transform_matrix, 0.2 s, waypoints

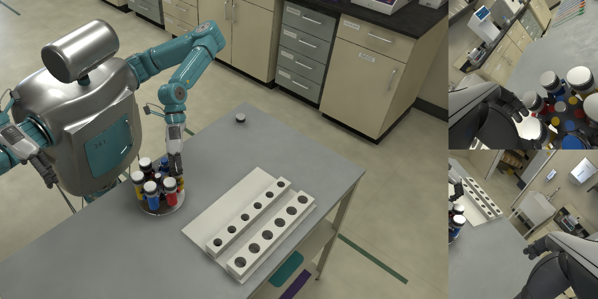R 299 -314 322, 0 0 -100, 100 -1 0, 96, tips 15 -12 123, 21 106 124, 4 106 125. L 455 14 152, 1 0 -100, -69 73 0, 41, tips 15 -19 124, 21 -75 125, 4 -74 125. Base. Camera 1035 -568 1016, -40 59 -70, 83 56 1
right matrix: 0.010 1.000 0.002 0.299 1.000 -0.010 -0.003 -0.314 -0.003 0.002 -1.000 0.322; gripper: 0.096; thumb: 0.015 -0.012 0.123; index: 0.021 0.106 0.124; middle: 0.004 0.106 0.125
left matrix: -0.728 -0.685 0.008 0.455 -0.685 0.728 0.004 0.014 -0.008 -0.003 -1.000 0.152; gripper: 0.041; thumb: 0.015 -0.019 0.124; index: 0.021 -0.075 0.125; middle: 0.004 -0.074 0.125
base: 0.000 0.000 0.000

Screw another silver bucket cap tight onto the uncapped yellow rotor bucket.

left matrix: -0.370 -0.929 0.006 0.456 -0.929 0.370 0.007 0.013 -0.009 -0.003 -1.000 0.152; middle: 0.004 -0.075 0.125
